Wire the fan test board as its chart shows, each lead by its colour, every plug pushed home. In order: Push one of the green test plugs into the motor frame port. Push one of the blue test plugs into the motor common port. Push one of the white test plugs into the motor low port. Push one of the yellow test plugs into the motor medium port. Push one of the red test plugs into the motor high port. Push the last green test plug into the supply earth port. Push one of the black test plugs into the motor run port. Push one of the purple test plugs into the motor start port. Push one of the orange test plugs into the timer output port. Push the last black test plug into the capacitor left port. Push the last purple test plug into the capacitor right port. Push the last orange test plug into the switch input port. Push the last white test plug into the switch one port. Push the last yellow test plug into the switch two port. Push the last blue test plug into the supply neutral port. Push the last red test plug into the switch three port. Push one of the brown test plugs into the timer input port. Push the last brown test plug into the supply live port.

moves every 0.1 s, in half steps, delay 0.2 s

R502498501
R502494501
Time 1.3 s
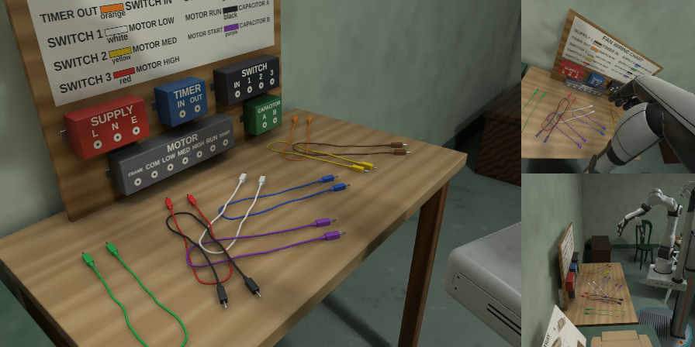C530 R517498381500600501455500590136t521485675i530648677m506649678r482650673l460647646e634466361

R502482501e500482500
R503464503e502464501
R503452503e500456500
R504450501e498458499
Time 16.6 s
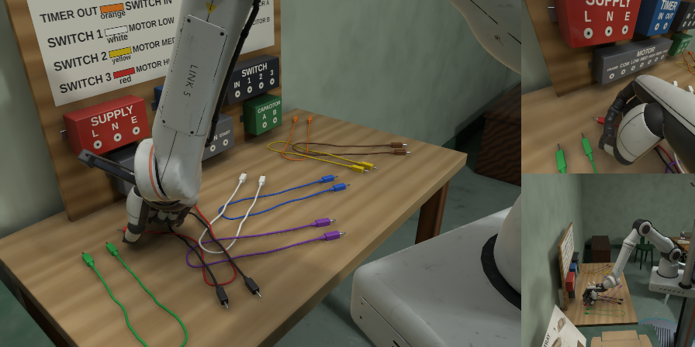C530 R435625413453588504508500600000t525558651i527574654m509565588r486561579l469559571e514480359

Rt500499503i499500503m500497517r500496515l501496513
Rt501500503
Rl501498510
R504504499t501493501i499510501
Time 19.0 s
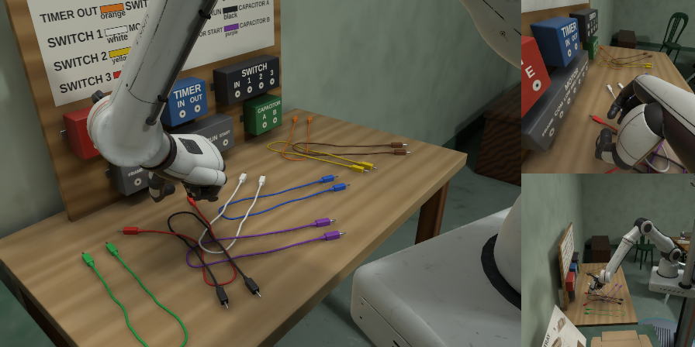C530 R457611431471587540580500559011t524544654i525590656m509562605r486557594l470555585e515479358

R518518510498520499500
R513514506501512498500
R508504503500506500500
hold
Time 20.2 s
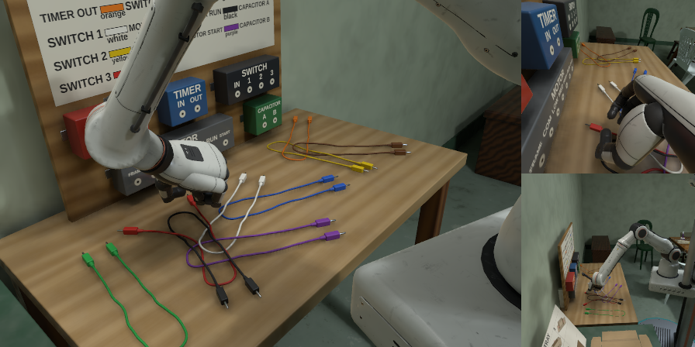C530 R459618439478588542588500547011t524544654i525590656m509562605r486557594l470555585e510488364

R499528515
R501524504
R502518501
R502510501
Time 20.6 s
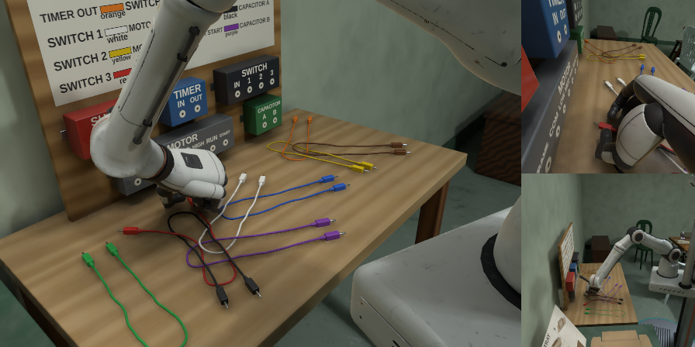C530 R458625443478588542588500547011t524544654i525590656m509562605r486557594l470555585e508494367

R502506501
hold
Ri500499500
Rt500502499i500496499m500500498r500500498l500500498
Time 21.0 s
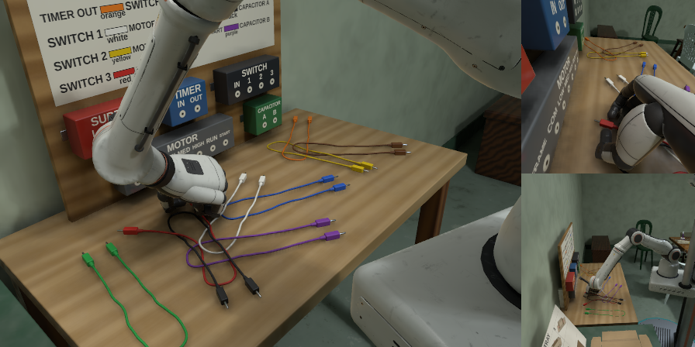C530 R457627443477588542588500547010t525544654i525589656m509562605r486557594l470555585e507496367

Rt500506498i501493497m500499495r500500496l501500496
Rt500507498i501493497r500500496l501501496
Rt500498501i500503501m499501503r500500502l500500502
Rt500495502m500500503r500500503l500500503
Ri499505502m500500503r500500503
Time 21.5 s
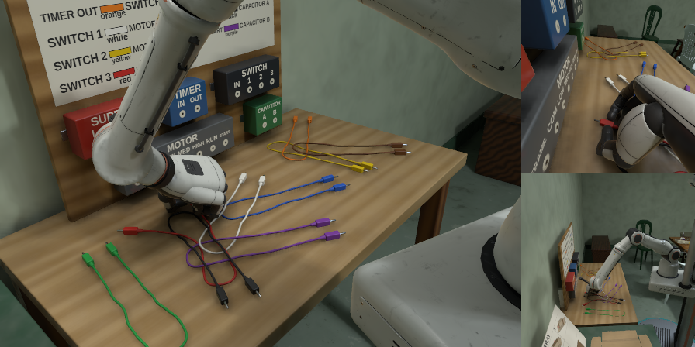C530 R457627443477588542588500547005t525548653i526586655m509561603r486557592l470556583e507496367

Rt500501501i500498501m500500502l500500501
Rt499506501i500496501
R503500499i500495500
Ri500495500
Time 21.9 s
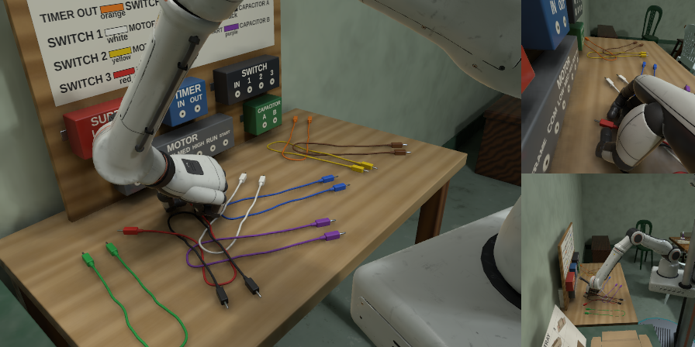C530 R457627443477588542588500547005t525548654i525586657m509561605r486557593l469556584e507496367

Rt500502500i501495500l501500500
Rt500502500i501495500m500501500
Rt500501498i501497498
Rt501509495i502490494m500500496r500500497l500500497
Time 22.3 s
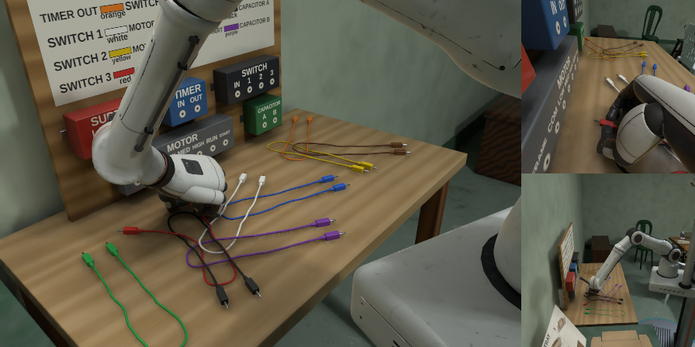C530 R457626443477588542588500547000t525551655i526581657m509561605r486557593l470556584e507496367

Rt502517491i503484490m500499495r500500496l501500496
Rt501514494i502487493m500500495r500500496
Rt501510496i501490495m500500495r500500496l501501496
Rt500508497i500492496m500500496r500500496
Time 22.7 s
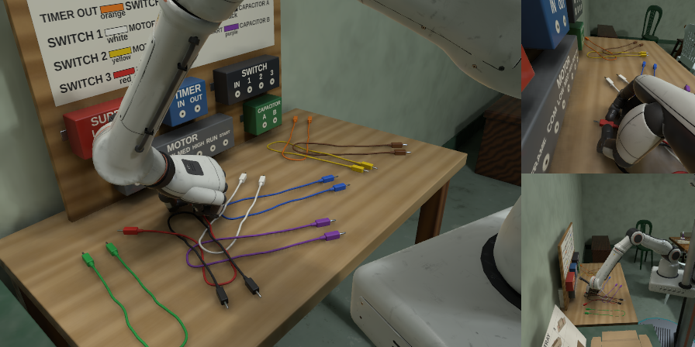C530 R457627443477588542588500547000t525552653i527580656m509561600r486557590l470556581e507496367

Ri501492496m500500496r500501496l501501497
Rm500500496r500501496l500501497
R503498499t501510496i502490495m500500496r500501496l500501497
Rt501512495i502488494m500500496r499501496l500501497
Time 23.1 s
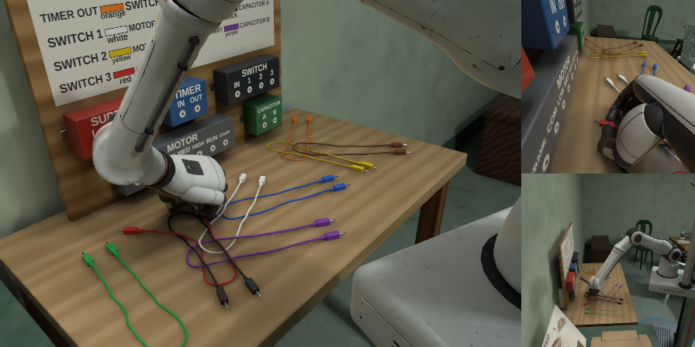C530 R457627443477588542588500547000t525552654i526580656m509562594r486558584l470557576e507496367

Rm500501496r499501497l500501497
Rt501508497i502492496r499501497
Rm500502498r500502498l500501498
Rl500501499
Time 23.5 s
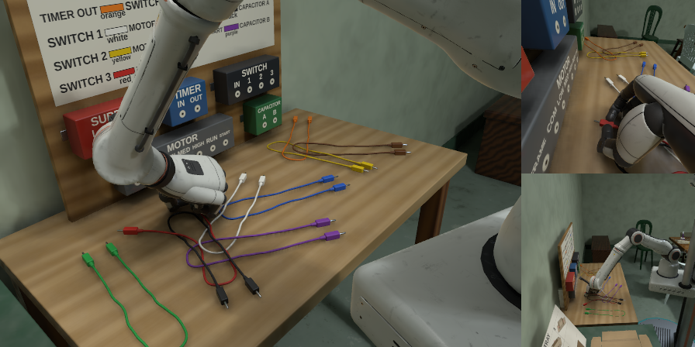C530 R457627443477588542588500547000t525552654i526580656m509563590r486559580l469559573e507496367

R502490501i501492496r500502499
R502482501
R503474499
R503472499
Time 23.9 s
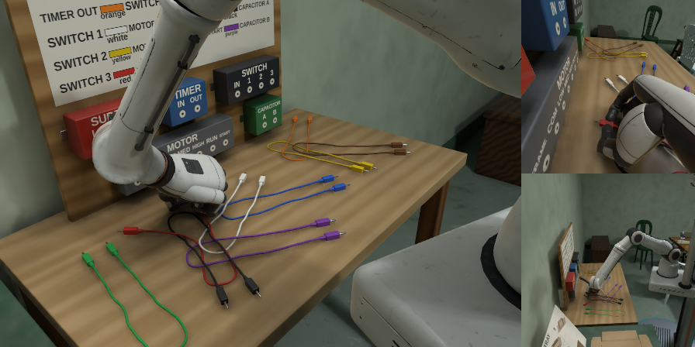C530 R457625443477588542588500547000t525552654i526580656m509564589r486561579l469560572e508494367

R503474499503492499500
R504480499505482498500
R506478500508474496500
R507476498510470497500t501510496i502490495
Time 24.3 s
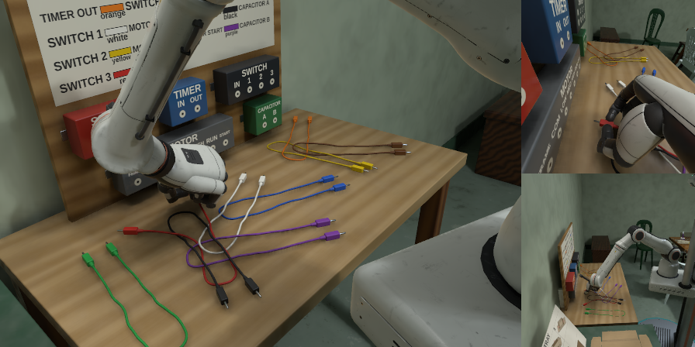C530 R458620443475587542585498553000t525552654i526580656m509564589r486561579l469560572e510490366

R508476496510466497500t501512494i502488493
R508476496510464495500t502514493i503486492
R509476499510464495500t502516492i503484491
R509478499508466494500t503518491i504482490
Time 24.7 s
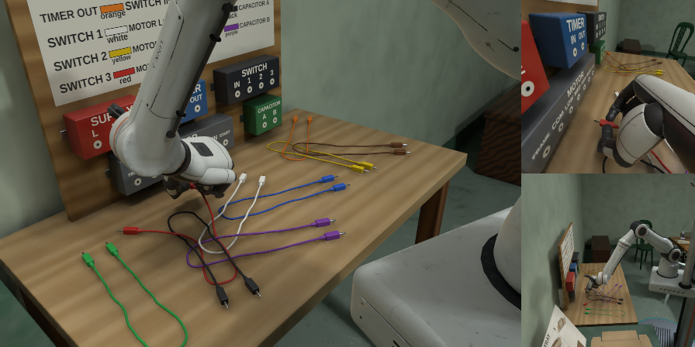C530 R458615442468585541569491572000t525552654i526580656m509564589r486561579l469560572e514483364

R510480497508466494500t503519490i504481489
R510482497508464496500t503520490i504480489
R510484497508464496500
R511484498508464494500
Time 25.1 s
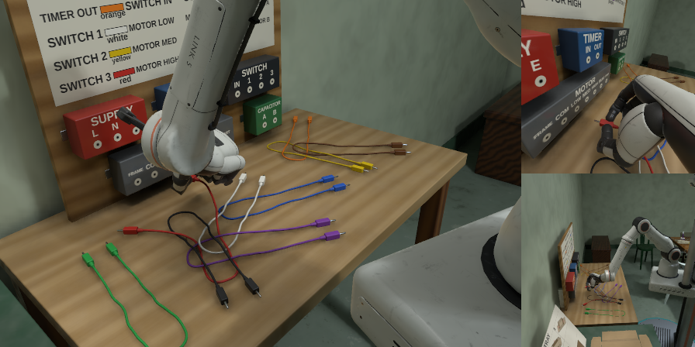C530 R459612442461585536546484587000t525552654i526580656m509564589r486561579l469560572e520476364

R511486499506466494500
R511490499506464494500
R509490499506464496500
R512492496506464496500
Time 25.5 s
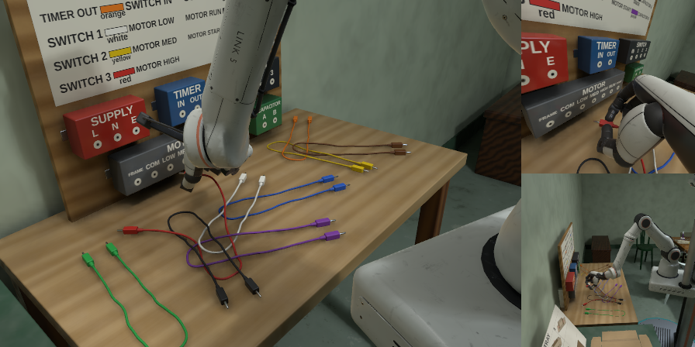C530 R461609441457585529520477595000t525552654i527580657m509564589r486561579l469560572e526472366

R512492496506464496500
R512494496506464496500
R512494496506464496500
R510494495506464496500
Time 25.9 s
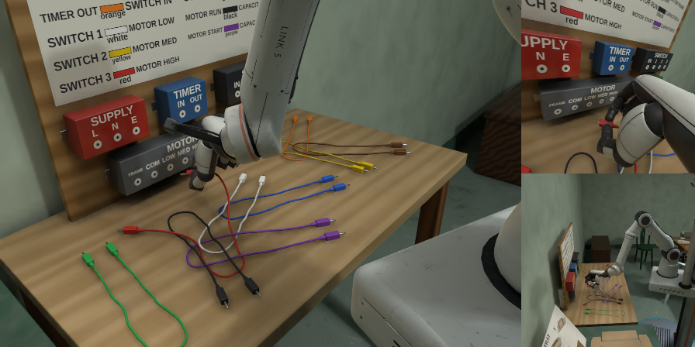C530 R463609439455587521493473596000t525552654i527580657m509564589r486561579l469560572e532470370

R513496494505464498500
R513496494505464498500
R515496494506462496500
R515496494506464496500
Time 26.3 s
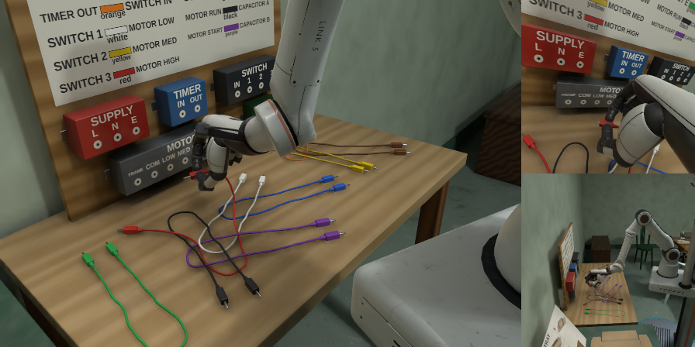C530 R465609437454588512466470589000t525552654i527580657m509564589r486561579l469560572e538469374

R516498495505464498500
R516498495505464498500
R517498493505464498500
R517498493505464498500
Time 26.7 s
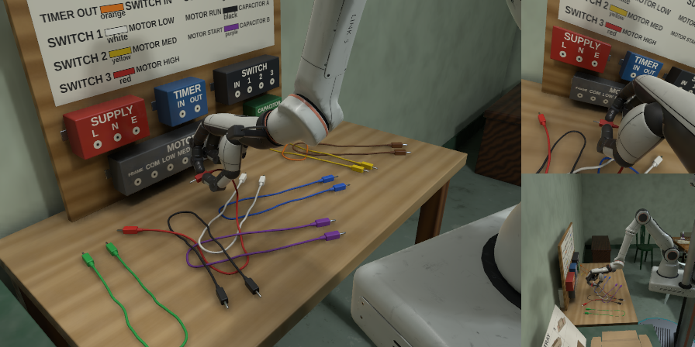C530 R468609435455589504442468575000t525552654i527580657m509564589r486561579l469560572e544469379

R517498493506464496500
R517498493506462496500
R517496493505462498500
R518498491505464498500
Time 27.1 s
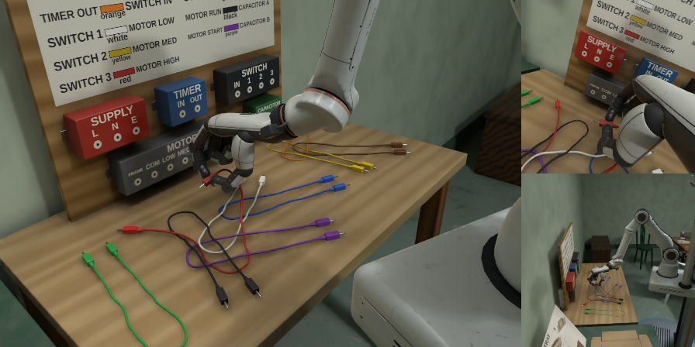C530 R472609433458591496423467555000t525552654i527580657m509564589r486561579l469560572e549470384

R516498491506464496500
R516498491504464495500
R518498491504464495500
R518498491504464493500
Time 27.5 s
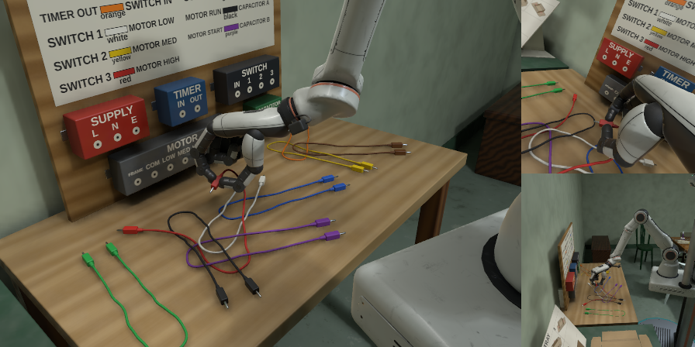C530 R476609430464593489409468527000t525552654i527580657m509564589r486561579l469560572e553471387

R517496493504464493500
R516496495504464493500
R517498493504464493500
R517498493504462493500
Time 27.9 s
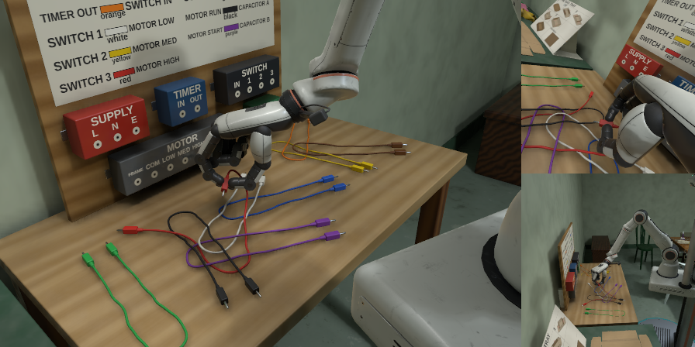C530 R480609428472595485404472504000t525552654i527580657m509564589r486561579l469560572e554473390

R515498493504464493500
R515498493504464493500
R515496493504464493500
R517496493503464491500
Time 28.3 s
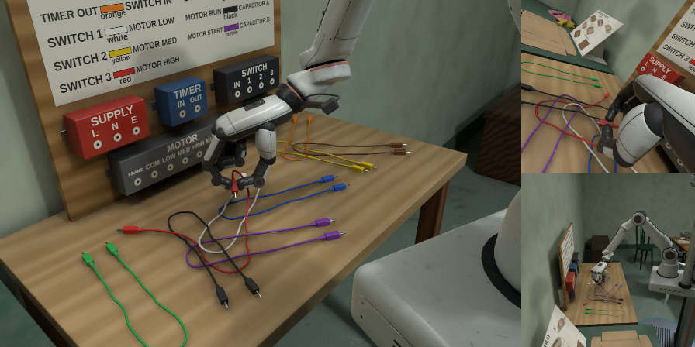C530 R484610427482597482406478476000t525552654i527580657m509564589r486561579l469560572e553476392

R517496493503464491500
R515498493503464491500
R515496493503466491500
R515496493503464491500
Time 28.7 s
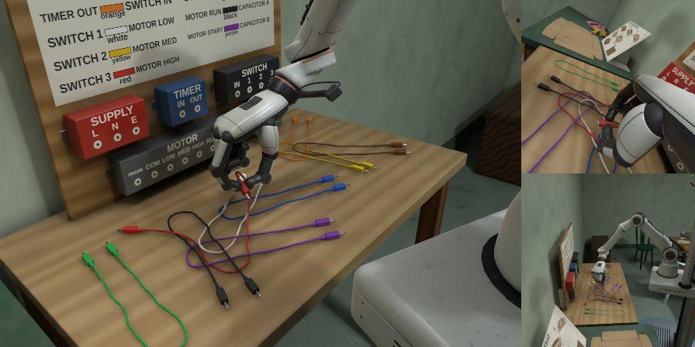C530 R488609426493598482414485451000t525552654i527580657m509564589r486561579l469560572e550478393

R517498493503464491500t504519491i503482489
R517498493503464491500
R516496495503464491500t504521489i504481488
R515498494504464489500
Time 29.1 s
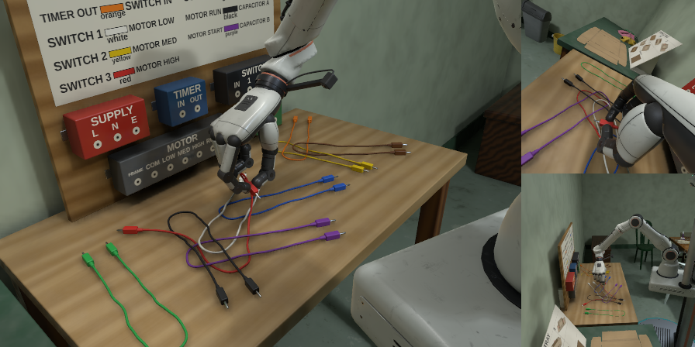C530 R492609425504599484430492429000t526552654i526580657m509564589r486561579l469560572e546481394

R515500494504464489500
R515500494504466489500
R516500495502466488500
R515502494502464488500
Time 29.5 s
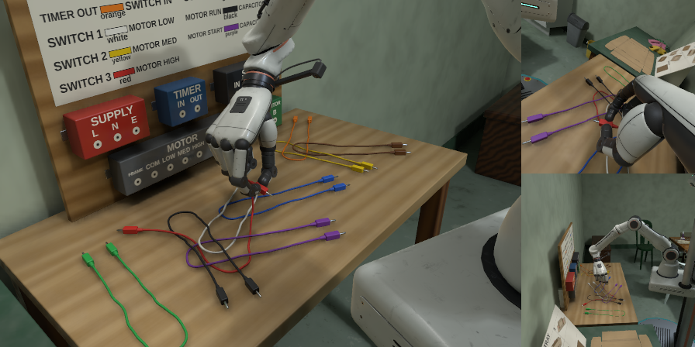C530 R497609424517598491454499411000t526553654i528580657m509564589r486561579l469560572e542484394

R514504496502464488500
R514504496502466488500
R513506498501466490500
R513508498501464490500
